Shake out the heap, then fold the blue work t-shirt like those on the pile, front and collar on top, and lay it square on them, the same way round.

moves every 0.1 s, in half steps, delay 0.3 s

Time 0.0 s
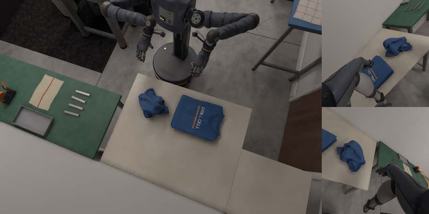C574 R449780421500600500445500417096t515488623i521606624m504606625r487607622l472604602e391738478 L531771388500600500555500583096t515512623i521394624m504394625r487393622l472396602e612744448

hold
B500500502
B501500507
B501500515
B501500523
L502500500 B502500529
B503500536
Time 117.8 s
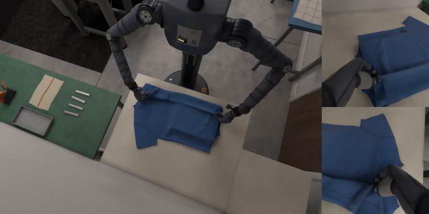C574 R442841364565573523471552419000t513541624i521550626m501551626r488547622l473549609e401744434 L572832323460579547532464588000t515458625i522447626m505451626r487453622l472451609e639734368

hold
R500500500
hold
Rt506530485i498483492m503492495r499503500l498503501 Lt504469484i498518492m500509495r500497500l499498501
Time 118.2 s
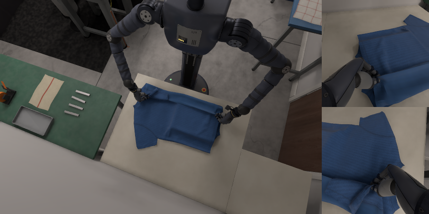C574 R442841363565572524471553420000t513541624i521550626m501551626r488547622l473549609e402745432 L572833323461579548532463587000t515458625i522447626m505451626r487453622l472451609e638735367

R500502498t504507496i500502499m502506499r498512502l496514502 L500500500t501491495i499501498m499493499r500489501l497488502
R499502498t502479501i500525501m502526500r499531501l497527502e498498491 Lt501518500i501481500m499478500r499474501l499475501
R499500496t502469501i499530500m501531500r500530500l502532499 L500502498t501527500i502477499m500475500r500475501l501475500
R497500495t501467500i499526499m501522499r501518499 Lt500529500i501479499m500483499r501484499
R499506498t500483499i500513498m501511498r502514499l502516497 L499504498t499515500m500489499r501487499l501491499
R499508496t500494499i500505499m501506499r501516498l500511497 Lt500505500r500484499l501494499
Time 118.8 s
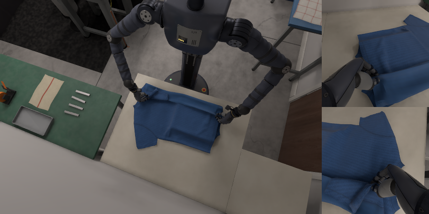C574 R442842363565572524471553420005t514540623i522558626m503560626r486562624l469564612e402745432 L572833323461579548531463587003t515459623i520441626m504442626r487440623l469438611e638735367

R499508496m500505500r500517498l498511497 Lr500485500l501492498
R499508496r499516499 L497504495t500499500r499485501l500492498
R499510498r499515500l496509498 Lr499486501l499493498
Rm500503500r498514501l496508498 Lr498485502l498495499
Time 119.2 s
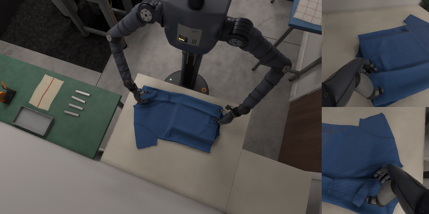C574 R442841362565573524470552420060t515509624i521584625m504583625r489578621l476582610e401744431 L573833323461579547531463587051t515487624i521421625m504422625r488427620l473423610e638735367

Rm500502501r497514501l495508498 Lr498485502
Rr497514501 Lr498485502l498498500
Rr497515502l494507498 Lr498485502l498499500
Rr496515502 Lr497484502l498500501
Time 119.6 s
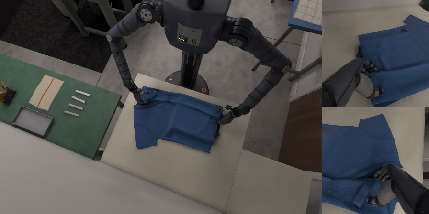C574 R441841362564573523470552420061t515509624i521585625m504585625r489583619l476586609e401744431 L573833323461579547531463588050t515486624i521420625m504421625r489423620l474415608e638735367

Rl494506499
Rm499500500r496517501l494504499 Lr497483502l498502501
Rl494504499 Ll498503501
R494504501m500499500r496518500l494504499 L500500492r497482501
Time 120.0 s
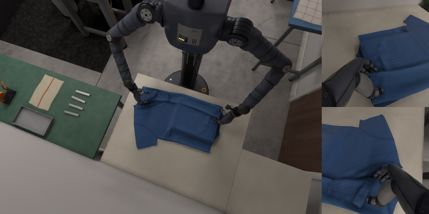C574 R441840361564573523470551419062t515509624i521585625m504586626r489582621l474589608e401744431 L573832323461579547531463588050t515486624i521420625m504421625r488423621l473414608e638735367

R487492501l495503500 L505488489l499503500
R478472497r496517499l496503500 L508468483r497483500l501502500
R471450493r497512499l502497501 L511450480r498490500
R473436485500498500500r500498500l504495501 L509440478498500500500r501507500l501500500
R478434478497498505500r503489501l504495501 L507440477495502497500r502513500
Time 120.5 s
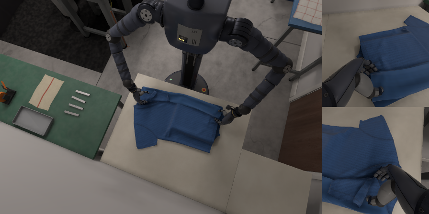C574 R440839361564573523471552420061t515509624i521585625m504585626r487589622l469592608e400743431 L573831322461579547531463588050t515486624i521420625m504421625r487414622l471417609e639733367

R484434465493496511500r503487500 L502442474491504494500r502513499
R487436458492496517500r502491500 L497444470487504493500
R490440448490494518500 L492448465486504490500
R491442440490494516500r500498500 L488450462486504490500r500501500
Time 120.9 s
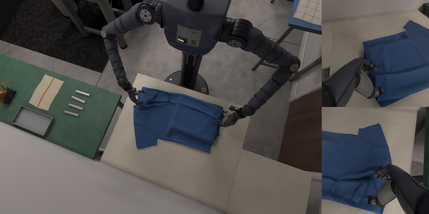C574 R434827358563574523470551419061t515509624i521585625m504585626r486594622l472588609e395736433 L575819317463580546531464588050t515486624i521420625m504421625r486413622l472418609e643724364

R495444435490494516500 L484452461488504491500
R497446434490494518500 L482454461488504491500
R498448430490496518500 L481456457486502490500
R498448428492496519500 L479458456486502490500
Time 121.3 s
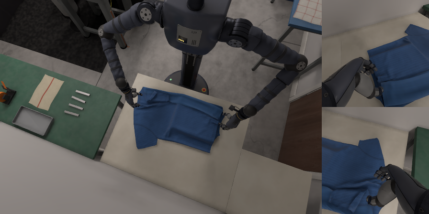C574 R432813347552583520468541415061t515509624i521585625m504585626r488585622l472587609e393732430 L574807309470587539532471590050t515486624i521420625m504421625r487420621l472418609e644716361

R499452426492494519500e507500446 L478460456486504490500
R497456425490494518500e507498444 L478462456486504490500
R497458427490496516500 L478464456486504490500
R498462430490496516500 L479466458488504491500
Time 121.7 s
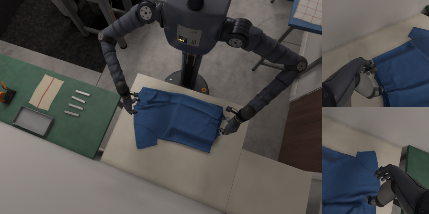C574 R430802331539591515466530411061t515509624i521585625m504585626r487585622l472587609e394733421 L570798299477593530532478592050t515486624i521420625m504421625r487420621l472418609e643717358

R498464430492496517500 L479468460487502493500
R497466427495498513500 L479472458489500493500
R497466427495500513500 L479474458490500491500
R497468425495500513500 L479474458490502491500
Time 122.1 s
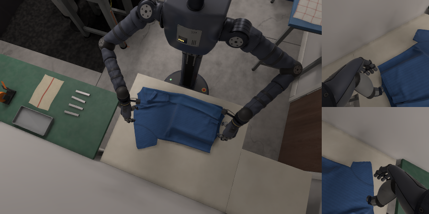C574 R429792315527596509467518408061t515509624i521585625m504585626r487585622l472587609e396733409 L566790289485597521533485593050t515486624i521420625m504421625r487420621l472418609e640722355

R499470426495498513500 L477474458491502494500
R499472424495498511500 L478476456491500494500
R498474421495500513500e534480436 L478478456489500493500
R500474422495500513500 L476478455489500493500
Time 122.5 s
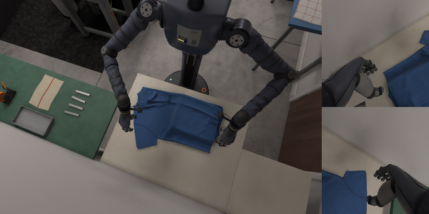C574 R428785298517598506466512407061t515509624i521585625m504585626r487585622l472587609e402732395 L561784280491599513533491594050t515486624i521420625m504421625r487420621l472418609e634727350

R499478424495500513500 L475480457491500494500
R500482428495500511500 L476484462491502494500
R501486443496500509500 L481488469491502494500
R499490459496500507500 L487492476
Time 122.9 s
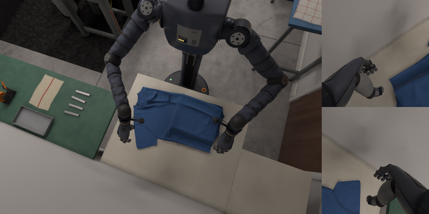C574 R428779281507600503466506406061t515509624i521585625m504585626r487585622l472587609e409728380 L556778269496600506533496594050t515486624i521420625m504421625r487420621l472418609e627732344

R499494477 L493494488496500499500
hold
R500498500
hold
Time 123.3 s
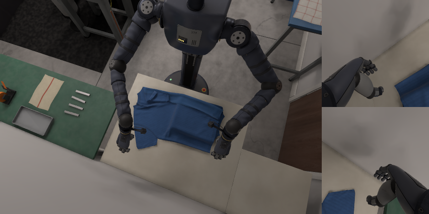C574 R428776268501600501466501406061t515509624i521585625m504585626r487585622l472587609e418725370 L552776262500600501534499594050t515486624i521420625m504421625r487420621l472418609e620734339

hold
hold
hold
R500500500 L500502500
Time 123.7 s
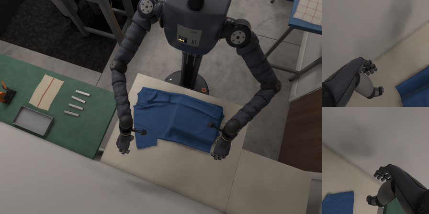C574 R427776267500600500466500406061t515509624i521585625m504585626r487585622l472587609e419725369 L552775261500600500534500594050t515486624i521420625m504421625r487420621l472418609e620734339

R500500500
L500500500
hold
hold
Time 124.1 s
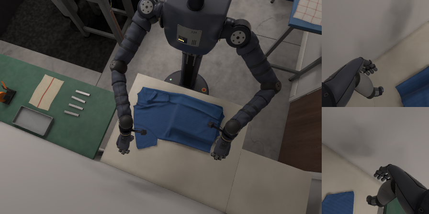C574 R427776266500600500466500406061t515509624i521585625m504585626r487585622l472587609e419725369 L552776261500600500534500594050t515486624i521420625m504421625r487420621l472418609e620734339

R500502500 L500500500
R500506500e496504501 L500506500e500504498
R500516500e496516501 L500518500e500514498
R500528500e498528501 L500528500e500526498
R500538500e500538502 L500536500e500536500
R500546500e500544502 L500544500e498544501
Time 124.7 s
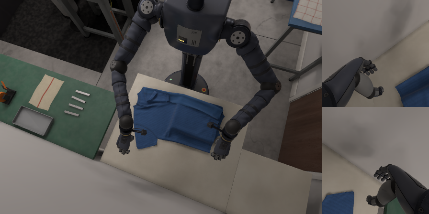C574 R427777266500600500466500406061t515509624i521585625m504585626r487585622l472587609e419725368 L552777261500600500534500594050t515486624i521420625m504421625r487420621l472418609e620735338

R500552500e501548502 L500552500e498546501
R500550500e502546500 L500550500e498544501
R500542500e500542502 L500544500e500542500
R500542500e500542502 L500544500e500542500
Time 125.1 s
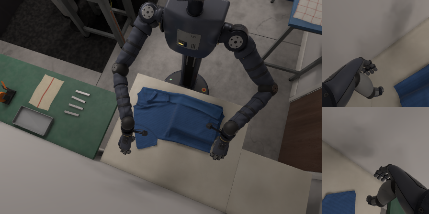C574 R428786266500600500466500406061t515509624i521585625m504585626r487585622l472587609e419733369 L552786261500600500534500594050t515486624i521420625m504421625r487420621l472418609e620742338

R500540502e498542501 L501540502e500542500
R500540502e498542501 L500540502e500542500
R500542500e500542502 L500540500e498542500
R500542500e500542500 L500542500e498542500
